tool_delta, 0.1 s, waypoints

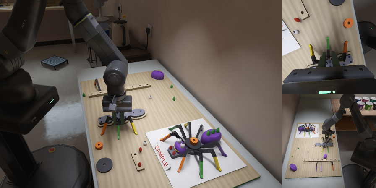R -80 538 562, 0 100 0, -100 0 -3, 17. Base. Camera 1399, 1 57 82, 100 -2 0

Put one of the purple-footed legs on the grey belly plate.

R500500496500500501500 B499500500
